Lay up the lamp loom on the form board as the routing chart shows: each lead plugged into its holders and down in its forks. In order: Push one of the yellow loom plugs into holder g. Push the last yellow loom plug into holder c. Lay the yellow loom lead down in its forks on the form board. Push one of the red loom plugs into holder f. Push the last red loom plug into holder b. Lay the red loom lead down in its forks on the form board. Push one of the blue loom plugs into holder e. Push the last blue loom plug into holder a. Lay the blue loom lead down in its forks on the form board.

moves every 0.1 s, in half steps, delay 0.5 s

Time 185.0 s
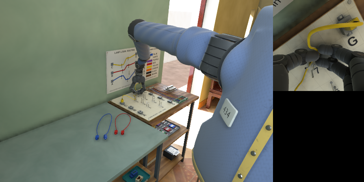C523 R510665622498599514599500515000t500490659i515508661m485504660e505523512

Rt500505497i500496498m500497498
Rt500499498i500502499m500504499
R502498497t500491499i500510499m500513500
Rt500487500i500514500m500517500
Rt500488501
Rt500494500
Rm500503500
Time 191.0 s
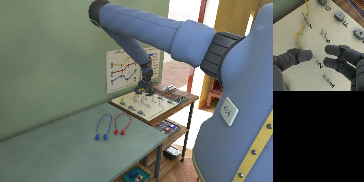C523 R522648583498582557600500503023t500476658i515522660m485522660e463504474

R473490556515514497500e490526494
R468490560517516498500e491524495
R470490561519514499500
R476494558517512498500
R481498554517512498500
R486502549514510499500e504544514
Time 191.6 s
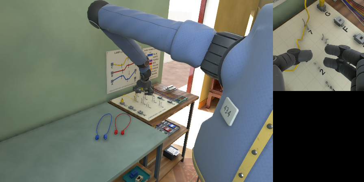C523 R519648588501579561600500499023t500476658i515522660m485522660e461506473

R490504542513508498500e507538516
R496504532510504499500
R498502520507502500500
R499498509504502500500
hold
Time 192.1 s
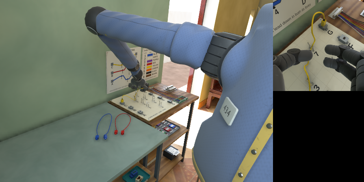C523 R511647606510569572599500486023t500476658i515522660m485522660e459514472

hold
R503500502503498499500
R503502506504496500500
R503506511507494500500
R503508515507492500500
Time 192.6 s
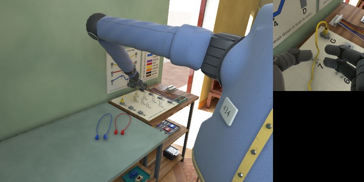C523 R510648613514564575598500482023t500476658i515522660m485522660e460518473

R503510518510492499500
R506510517510492499500
R505508512509492501500
R502504508
R502500504503498499500
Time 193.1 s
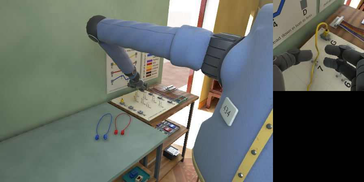C523 R510650615511561578599500486023t500476658i515522660m485522660e460523474

R503496499
hold
hold
Rt500506500i500495499m500496500
Rm500495500
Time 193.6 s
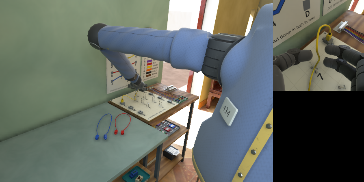C523 R510652620507556582600500491023t500476658i515522660m485522660e461529475

Rt500505500i500495500m500495500
Rt500503500i500495500m500495500
Rt500503500i500495500m500495500
Rt500503500i500495500m500495500
Rt500503500i500495500m500495500
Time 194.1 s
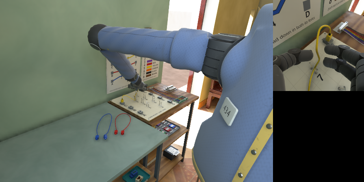C523 R510652620507556583600500492016t500481658i515519660m485519660e461529475

Rt500504500i500495500m500495500
Rt500504500i500495500m500495500
Rt500504500i500495500m500495500
Rt500504500i500495500m500494500
Rt500505499i500495499
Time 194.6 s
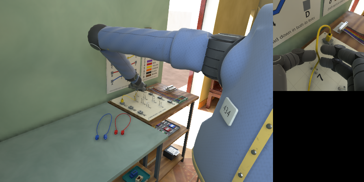C523 R510652620507556583600500492005t500485659i515512660m485512660e461529475

Rt500502499i500498499m500498499
Rt500504497i500496497m500497497
Rt500506496i500494497m500495497
hold
Rm500496498
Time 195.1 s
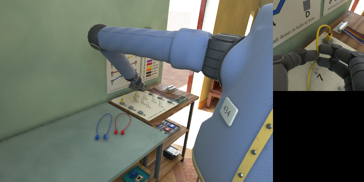C523 R510652620507556583600500492000t500489660i515507661m485506661e461529475

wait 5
R504498500494496499500
R509500501488490498500e516500521
R512500502481484494500e524496530
R514500503474478492500
R515502502472474493500
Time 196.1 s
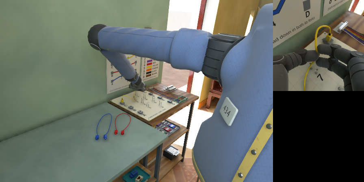C523 R510652620507556583600500492000t500489659i515505661m485505660e461529475

R519502504472472493500
R516502504471472495500
R517504503472472496500
R517504503472470496500
R518502505473470498500
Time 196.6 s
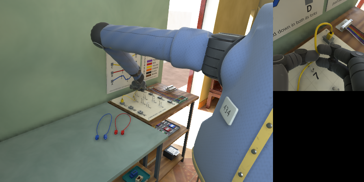C523 R512654620500568573600494505000t500490659i515505661m485505660e465528481

R519502506473470498500
R519506504475468499500
R517510503478468499500
R518516501479468497500
R517520498482468495500
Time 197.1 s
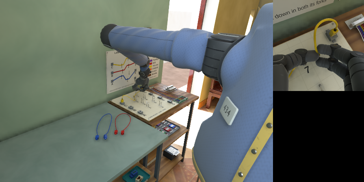C523 R516656621489584553595493532000t500490659i515505661m485505660e477530493

R518524497485470494500
R514520496490476494500
R513512498493482496500
R506504497
hold
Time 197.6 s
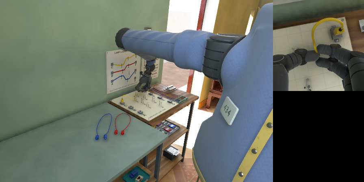C523 R519660622480592533583498555000t500490659i515505661m485505660e491535503

hold
hold
hold
hold
R502498497
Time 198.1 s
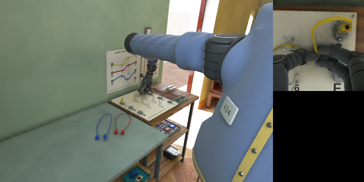C523 R522665622480596521571500570000t500490659i515505661m485505660e501540509

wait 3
Rt500503498i500498498m500499499
Rt500496499i500506499m500506500
Rt500489500i500514500m500515501
Rt500486501i500516500m500517501
Ri500512500
Rt500495500i500506500
hold
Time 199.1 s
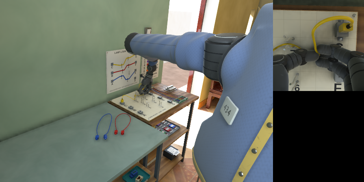C523 R522665622480596521572500570000t500490659i515506660m485505660e501540509

hold
hold
hold
Rt500501500
hold
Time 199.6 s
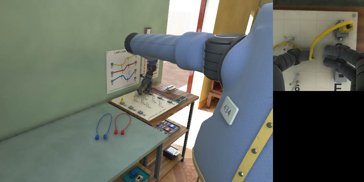C523 R522665622480596521572500570024t500476659i515522660m485522661e501540509

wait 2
R505488496
R507478492
R509466492502502501500e506484506
R512456491502504504500e500480500
R515452481504508505500e486482492
R516454468506514506500
R511458444509524508500
R510464423514534508500
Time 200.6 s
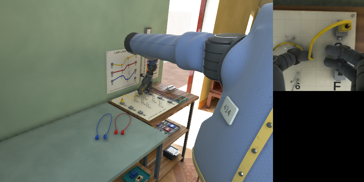C523 R522663621480596521572500570024t500476659i515522660m485522661e500540509

R502474404515542506500
R494484393515546506500
R489492390515546506500e403474403
R487496389513546505500e410476400
R488498408511538504500e426486407
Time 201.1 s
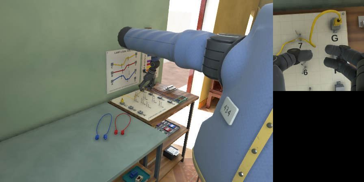C523 R525652615478593529579500561024t500476659i515522660m485522661e489532503

R490500432511528501500e445498427
R498500464
R501500487500506500500
hold
hold
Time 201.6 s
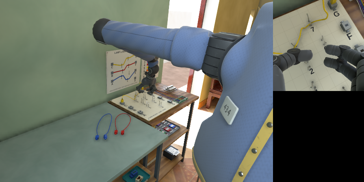C523 R523648585488586550598500522024t500476659i515522660m485523661e459522473

R491496472498504503500t500499500i500501500m500501500
R480498442496508511500
R468498410490514517500e490462481
R462500389484518521500e493448480
R455500377476520521500e496440479
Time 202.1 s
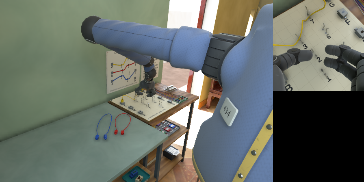C523 R523648579493584554599501512024t500476659i515522660m485523661e455521468

R456500376469520522500
R457498378461520519500
R458498384454518515500
R461498388446518510500e530444524
R462498393437518505500
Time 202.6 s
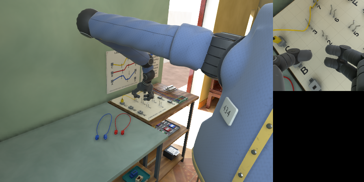C523 R515649558487587548599515500025t500475659i515523660m485523661e452509460

R465498400428516500500
R465502404422514495500
R468512408416512489500
R471518414417508485500
R478518434431504484500
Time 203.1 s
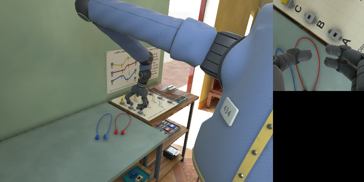C523 R503649525481597514594523473025t500475659i515523660m485523661e457492461

R485516454450500487500
R494508474473500494500
R501500489489500499500
hold
hold
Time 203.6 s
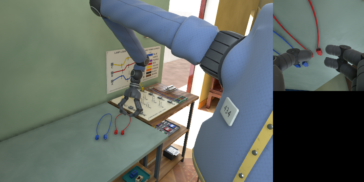C523 R494653501486589456589492456026t500475659i515523660m485523661e467494476

hold
hold
R502498501
R503496502
hold
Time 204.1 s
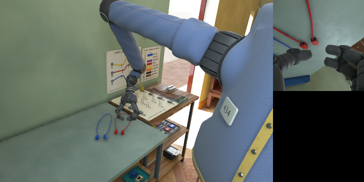C523 R492655494491577437588477459026t500475659i515523660m485523661e474500485

hold
hold
R498510492502498501500
R494526483501496503500
R488542472499494502500
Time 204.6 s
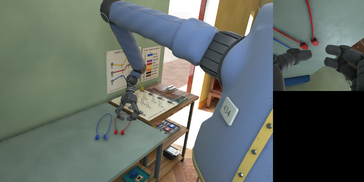C523 R492655495491577436588477459026t500475659i515523660m485523661e474500486

R484552468502492501500e494542503
R486548469502494501500e491538499
R493534473
R500520472
R501510470
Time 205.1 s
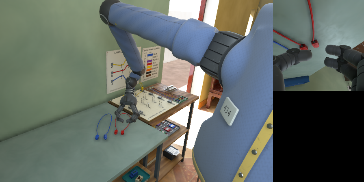C523 R490660492492576436589477462026t500475659i515523660m485523661e472504485

R501504475
R499504478
hold
hold
hold
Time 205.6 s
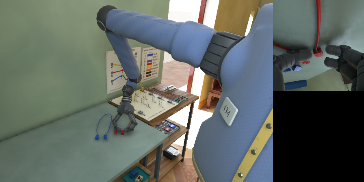C523 R488669485493577436591478464026t500475659i515523660m485523661e470509484

R501500494498496499500
R501496494498492499500t500499501i500501502
R501496491
R501500491
R501504494
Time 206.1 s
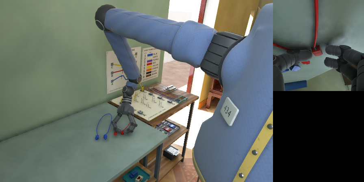C523 R488669483492577437591479463025t500476658i515523659m485523661e468509482

R502508497i500500499
R502510497i500501500
Ri500500501
hold
hold
